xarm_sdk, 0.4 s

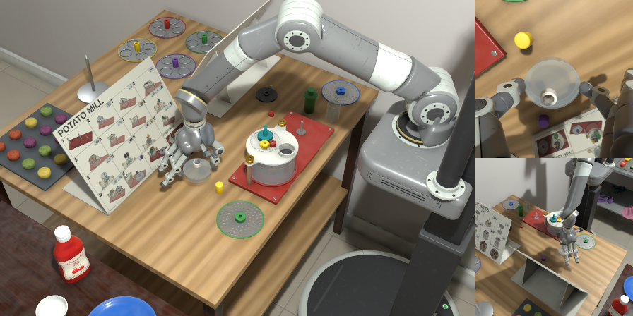R 623 238 70, 1 2 -100, 57 82 2, 82, tips 0 -56 176, 30 110 169, 0 49 178, -30 102 173. Camera -149 1188 1373, 38 -58 -72, -84 -55 0
arm.set_servo_cartesian([623.3, 237.6, 70.5, 178.6, 0.1, 145.0])
arm.set_gripper_position(459)
arm.move_thumb(0.0, -56.1, 175.9)
arm.move_index(30.3, 109.8, 169.1)
arm.move_middle(0.0, 49.4, 178.0)
arm.move_ring(-30.3, 101.6, 173.1)

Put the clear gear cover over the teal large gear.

arm.set_servo_cartesian([593.7, 200.4, 146.8, 178.8, 0.0, 145.3])
arm.set_gripper_position(377)
arm.move_thumb(0.0, -51.2, 175.8)
arm.move_index(30.3, 111.3, 168.3)
arm.move_middle(0.0, 41.5, 177.8)
arm.move_ring(-30.3, 101.0, 173.4)
